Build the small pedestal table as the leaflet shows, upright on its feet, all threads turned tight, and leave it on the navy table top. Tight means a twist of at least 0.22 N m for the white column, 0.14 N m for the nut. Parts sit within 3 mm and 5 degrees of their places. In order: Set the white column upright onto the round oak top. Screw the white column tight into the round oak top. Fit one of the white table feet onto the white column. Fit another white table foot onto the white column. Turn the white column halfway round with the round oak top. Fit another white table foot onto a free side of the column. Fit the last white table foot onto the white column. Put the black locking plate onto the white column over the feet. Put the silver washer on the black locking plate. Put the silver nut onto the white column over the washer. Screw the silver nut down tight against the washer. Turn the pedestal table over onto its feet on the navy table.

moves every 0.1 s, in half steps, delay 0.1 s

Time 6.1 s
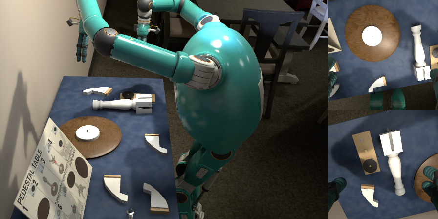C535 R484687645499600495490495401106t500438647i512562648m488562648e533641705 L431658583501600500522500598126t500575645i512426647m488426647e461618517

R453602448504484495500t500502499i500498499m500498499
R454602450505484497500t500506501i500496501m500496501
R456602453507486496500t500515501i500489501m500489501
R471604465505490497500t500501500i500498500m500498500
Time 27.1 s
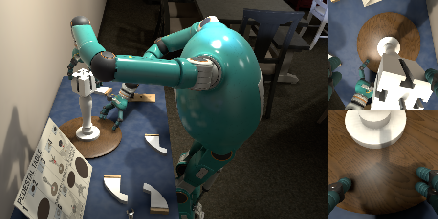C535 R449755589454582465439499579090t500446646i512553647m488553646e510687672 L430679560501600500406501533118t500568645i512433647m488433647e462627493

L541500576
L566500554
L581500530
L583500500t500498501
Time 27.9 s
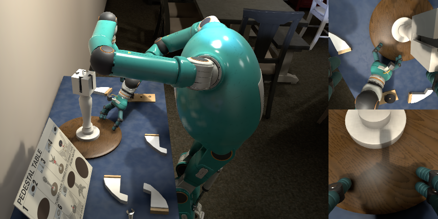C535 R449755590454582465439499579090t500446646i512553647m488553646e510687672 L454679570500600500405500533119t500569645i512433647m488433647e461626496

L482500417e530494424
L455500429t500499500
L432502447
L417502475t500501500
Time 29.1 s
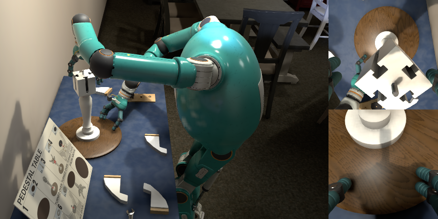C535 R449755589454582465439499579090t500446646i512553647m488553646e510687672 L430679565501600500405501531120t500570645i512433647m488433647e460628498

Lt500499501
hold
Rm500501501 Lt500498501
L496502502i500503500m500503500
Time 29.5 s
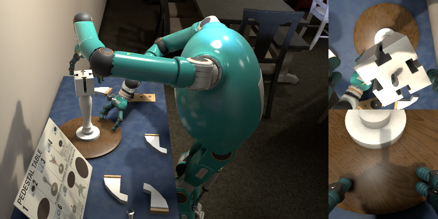C535 R449755589454582465439499579090t500446646i512553647m488553646e510687672 L430679567500600500405500531120t500571645i512433647m488433647e460628500

L488508511i500511500m500511500
L480514517501502502500
L484512513i500511500m500511500
Rm500501500 Li500511500m500511500
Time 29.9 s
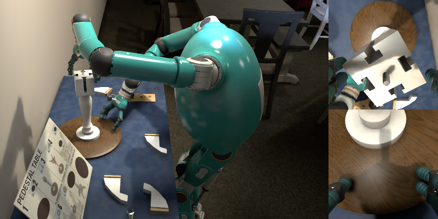C535 R449755589454582465439499579090t500446646i512553647m488553647e510687672 L428681570500600500405500532109t500569646i512442647m488443647e459629502

L497500499500502500500t500496501i500502500m500500501
Lt500487503i500507501m500503501
Lt500478503i500515501m500510501
Lt500474502i500520501m500517500
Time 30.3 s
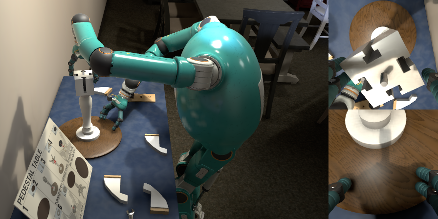C535 R449755589454582465439499579090t500446646i512553647m488553647e510687672 L428681570500600500406500533092t500557648i512445647m488450648e459629502

L498502501500502500500i500519501
L498502501500506500500t500479496i500523497m500516497
L500502500500518500500t500479495i500525496m500516496
L500502500500532500500i500525496
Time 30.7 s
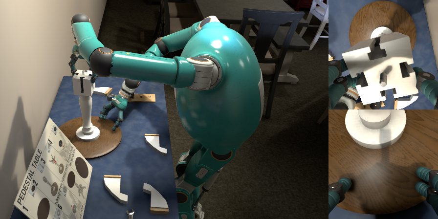C535 R449755589454582465439499579090t500446646i512553647m488553647e510687672 L428681570500600500408500539074t500548647i512453647m488460647e459629502

Rm500501500 L500500500500540500500t500484497i500519498m500511498
L500498500500544500500t500491499i500514499m500506499
L500498500501546502500t500494500i500511500m500502500
L500498500501546502500t500497500i500508500m500501500
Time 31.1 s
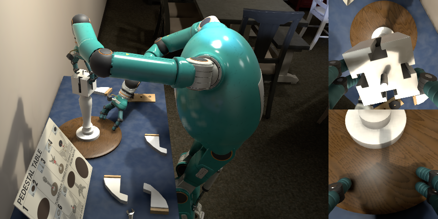C535 R449755589454582465439499579090t500446646i512553647m488553646e510687672 L428681569500600500422500563075t500549646i512453647m488460646e459630502

L500498500500546500500t500499500i500507500m500499500
L500498500500546500500t500500501i500506500m500498500
L500500500500546500500t500501500i500506500m500497500
L499500498500542500500i500506500m500498500
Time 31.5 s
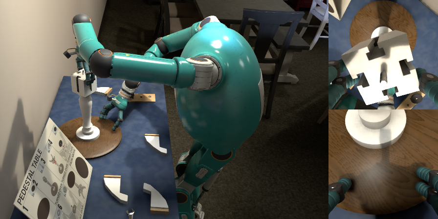C535 R449755589454582465439499579090t500446646i512553647m488553646e510687672 L428681570500600500447500585081t500552646i512450647m488459647e459630502

L496502497500528500500t500500499
Lt500499500m500499500
Lt500497500
Lt500495501i500510500m500501500
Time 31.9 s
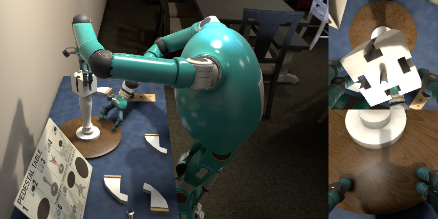C535 R449755589454582465439499579090t500446646i512553647m488553646e510687672 L428681569500600500461500592086t500555645i512448646m488457647e459631501

R501504502t500496500i500504500m500505500 L498500501500500500500t500496501i500508500
R501482502t500493500i500507500m500509500 L496498502498484501500t500499500i500503500m500501500
R505458504501498497500m500510500 L496488500499468503500t500501500i500499500m500499500
R526440507511486495500m500504500e481446521 L497454490504466503500t500504499i500497500m500497500
R557442511521472489500m500499500e473428523 L500428469507474505500t500505499i500496500m500495500
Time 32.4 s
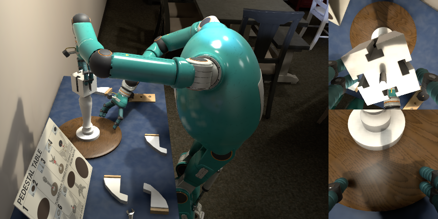C535 R449751590455582465438499579102t500440646i512558647m488561647e509685673 L428680569499600500450500586085t500555646i512448646m488458647e459630502

R581452517530460484500m500498500e474424520 L500438426515508512500t500508500i500491500m500485500
R599468521537452481500e474430511 L503472388519542519500t500505500m500485500
R601470522539448480500e471432501 L514498374516564523500i500497500
R604472523538448478500e471440492 L528524380508574520500t500499500e582510361
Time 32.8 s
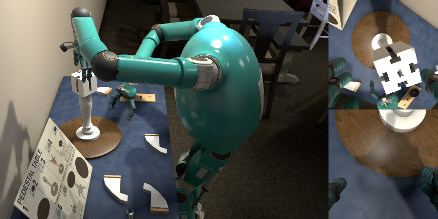C535 R466740593472592473418492557104t500439646i512559647m488560647e504669677 L428668555491599511454486588103t500562645i512440646m488445647e466625483

R600474525536448477500e471448483 L534560404498580514500e573514397
R591474523532452479500 L534588426490582507500
R573480519527460482500 L533608445484578499500
R551486512520472487500 L533614459480574497500
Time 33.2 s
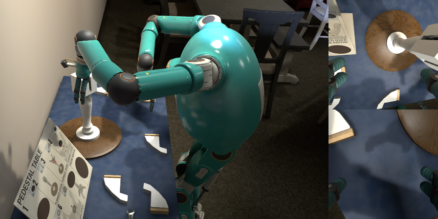C535 R488734598493599491402495520104t500439646i512559647m488560647e498658675 L435680533488597519513483598104t500561645i512440646m488441647e481629459

R528494506510484493500 L541616466478576496500
R508498503 L551610467478580496500
L562600464482582496500
L570592457488584495500
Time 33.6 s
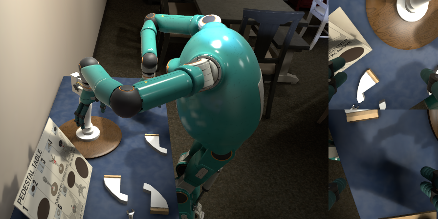C535 R495732600500600499400500506104t500439646i512559647m488560647e496655672 L446708523500600506571496570104t500561645i512440646m488441647e483639455

L577584449494584496500e535506468
L583576444496582497500
L586562445498580501500
L584550453500574504500
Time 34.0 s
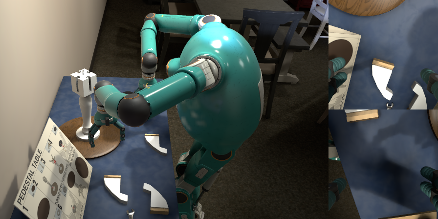C535 R495732600500600499400500506104t500439646i512559647m488560647e496655672 L461724513503600500597497522104t500561645i512440646m488441647e490640450

L568534465502558504500
L550522474501542502500
L527510486501522502500
L507502496500506500500
